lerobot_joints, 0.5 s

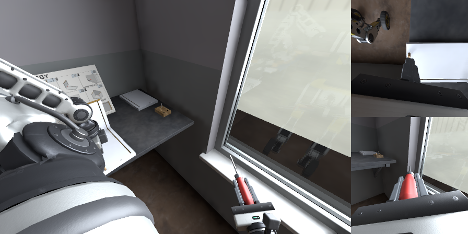R joints 21 17 -68 88 79 16 110, 434 112 839, 65 76 3, 72 -63 30, 27. L joints 35 134 -88 131 96 -37 -16, 109 487 881, 0 0 -100, 17 99 0, 0. Torso joints 408. Base. Head 49 36. Camera 98 66 1298, 54 61 -58, 75 -66 0
{"right_j1.pos": 20.7, "right_j2.pos": 17.1, "right_j3.pos": -67.7, "right_j4.pos": 88.4, "right_j5.pos": 79.4, "right_j6.pos": 16.3, "right_j7.pos": 109.8, "right_grip.pos": 24, "left_j1.pos": 35.2, "left_j2.pos": 134.0, "left_j3.pos": -88.5, "left_j4.pos": 130.6, "left_j5.pos": 95.9, "left_j6.pos": -36.6, "left_j7.pos": -15.8, "left_grip.pos": 0, "t1.pos": 408.5, "forward.pos": 0.0, "left.pos": 0.0, "turn_left.pos": 0.0, "pan.pos": 48.6, "tilt.pos": 35.5}

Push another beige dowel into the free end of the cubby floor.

{"right_j1.pos": 20.7, "right_j2.pos": 17.1, "right_j3.pos": -67.7, "right_j4.pos": 88.4, "right_j5.pos": 79.3, "right_j6.pos": 16.3, "right_j7.pos": 109.7, "right_grip.pos": 15, "left_j1.pos": 33.7, "left_j2.pos": 129.1, "left_j3.pos": -91.3, "left_j4.pos": 128.7, "left_j5.pos": 89.8, "left_j6.pos": -32.9, "left_j7.pos": -10.5, "left_grip.pos": 0, "t1.pos": 408.5, "forward.pos": -0.2, "left.pos": 0.0, "turn_left.pos": 0.0, "pan.pos": 48.6, "tilt.pos": 35.5}
